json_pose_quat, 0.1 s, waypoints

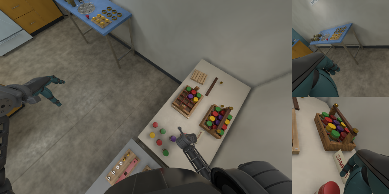R 120 -340 911, 0 0 -100, -10 -100 0, 39, tips 15 10 124, 15 83 126, 6 44 74, -10 40 66. L 461 363 1350, 0 0 -100, -100 0 0, 96, tips 15 12 123, 21 -106 124, 4 -106 125, -13 -107 122. Base. Camera 213 -10 1781, 33 -6 -94, -18 -98 0
{"right": {"position": [0.120, -0.340, 0.911], "rotation": [0.000, -0.999, 0.050, 0.000], "gripper": 0.039, "thumb": [0.015, 0.010, 0.124], "index": [0.015, 0.083, 0.126], "middle": [0.006, 0.044, 0.074], "ring": [-0.010, 0.040, 0.066]}, "left": {"position": [0.461, 0.363, 1.350], "rotation": [0.000, 0.707, -0.707, 0.000], "gripper": 0.096, "thumb": [0.015, 0.012, 0.123], "index": [0.021, -0.106, 0.124], "middle": [0.004, -0.106, 0.125], "ring": [-0.013, -0.107, 0.122]}, "base": [0.000, 0.000, 0.000]}

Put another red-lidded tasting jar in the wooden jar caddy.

{"right": {"position": [0.121, -0.345, 0.881], "rotation": [-0.002, -0.999, 0.046, 0.004], "index": [0.015, 0.084, 0.126], "ring": [-0.010, 0.040, 0.065]}, "left": {"position": [0.460, 0.363, 1.350]}}
